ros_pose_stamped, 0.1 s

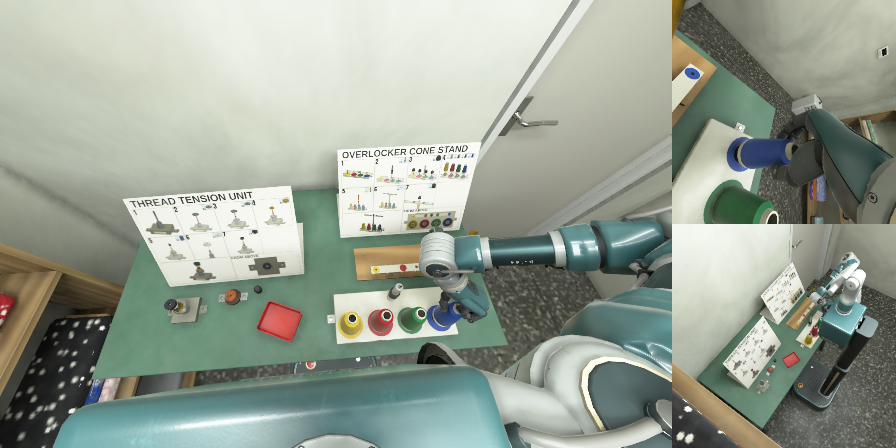R 206 -316 129, -32 7 -94, -26 -96 2, 36, tips 15 21 124, 24 72 125, 6 71 125, -10 42 56, -22 42 50. Base. Head -5 60. Camera 118 -11 760, 50 -4 -87, -9 -100 0
pose: {position: {x: 0.2060, y: -0.3155, z: 0.1292}, orientation: {x: -0.977, y: 0.132, z: 0.166, w: 0.014}}
gripper: {position: 0.0355}
thumb: {thumb_x: 0.0145, thumb_y: 0.0210, thumb_z: 0.1242}
index: {index_x: 0.0239, index_y: 0.0722, index_z: 0.1252}
middle: {middle_x: 0.0064, middle_y: 0.0708, middle_z: 0.1252}
ring: {ring_x: -0.0101, ring_y: 0.0421, ring_z: 0.0561}
little: {little_x: -0.0220, little_y: 0.0420, little_z: 0.0504}
base: {forward: 0.0000, left: 0.0000, turn_left: 0.000}
head: {pan: -0.087, tilt: 1.049}

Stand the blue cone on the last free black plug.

pose: {position: {x: 0.2059, y: -0.3154, z: 0.1104}, orientation: {x: -0.977, y: 0.132, z: 0.165, w: 0.015}}
gripper: {position: 0.0209}
thumb: {thumb_x: 0.0159, thumb_y: 0.0322, thumb_z: 0.1221}
index: {index_x: 0.0231, index_y: 0.0663, index_z: 0.1241}
middle: {middle_x: 0.0064, middle_y: 0.0658, middle_z: 0.1232}
ring: {ring_x: -0.0101, ring_y: 0.0427, ring_z: 0.0560}
little: {little_x: -0.0216, little_y: 0.0420, little_z: 0.0504}
head: {pan: -0.086, tilt: 1.047}
